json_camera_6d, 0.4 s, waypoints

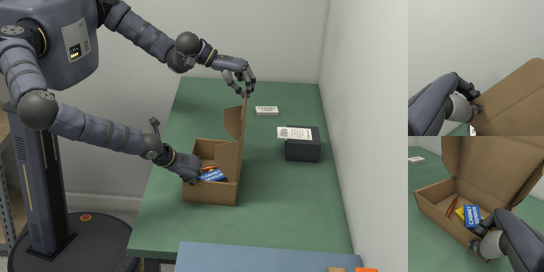R -51 122 1628, -3 59 81, 99 -7 9, 0, tips 17 39 124, 20 52 124, 7 49 124, -10 44 56, -24 41 52. L 122 -126 1600, 40 83 39, -89 27 36, 0, tips 15 -41 124, 23 -54 125, 5 -53 125, -10 -40 63, -21 -39 57. Base. Camera 1785, 2 -86 -50
{"right": {"position": [-0.051, 0.122, 1.628], "rotation": [-0.110, -0.805, 0.583, 0.993, -0.072, 0.089], "gripper": 0.000, "thumb": [0.017, 0.039, 0.124], "index": [0.020, 0.052, 0.124], "middle": [0.007, 0.049, 0.124], "ring": [-0.010, 0.044, 0.056], "little": [-0.024, 0.041, 0.052]}, "left": {"position": [0.122, -0.126, 1.600], "rotation": [-0.190, 0.489, -0.851, -0.894, 0.271, 0.356], "gripper": 0.000, "thumb": [0.015, -0.041, 0.124], "index": [0.023, -0.054, 0.125], "middle": [0.005, -0.053, 0.125], "ring": [-0.010, -0.040, 0.063], "little": [-0.021, -0.039, 0.057]}, "base": [0.000, 0.000, 0.000]}

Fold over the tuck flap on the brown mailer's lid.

{"right": {"position": [-0.060, 0.140, 1.640], "rotation": [-0.096, -0.820, 0.564, 0.993, -0.041, 0.109], "gripper": 0.000, "thumb": [0.020, 0.076, 0.105], "index": [0.020, 0.038, 0.118], "middle": [0.004, 0.034, 0.115], "ring": [-0.010, 0.043, 0.056], "little": [-0.022, 0.041, 0.052]}, "left": {"position": [0.085, -0.113, 1.612], "rotation": [-0.194, 0.492, -0.848, -0.764, 0.467, 0.446], "gripper": 0.000, "thumb": [0.020, -0.075, 0.106], "index": [0.020, -0.037, 0.117], "middle": [0.005, -0.037, 0.116], "ring": [-0.009, -0.040, 0.059], "little": [-0.021, -0.040, 0.053]}, "base": [0.000, 0.000, 0.000]}
